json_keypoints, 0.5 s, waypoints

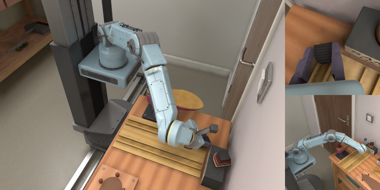R 660 -375 870, 64 46 -61, 58 -81 -1, 35. Base. Camera 630 -936 1635, -27 65 -71, 92 39 1
{"arm": {"points": [582.9, -431.0, 942.8, 644.2, -353.1, 870.0, 676.0, -397.4, 869.6]}, "base": [0.0, 0.0, 0.000]}

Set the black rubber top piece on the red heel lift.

{"arm": {"points": [543.2, -413.8, 1043.3, 613.3, -345.5, 970.4, 636.4, -384.0, 970.2]}, "base": [0.0, -0.2, 0.000]}
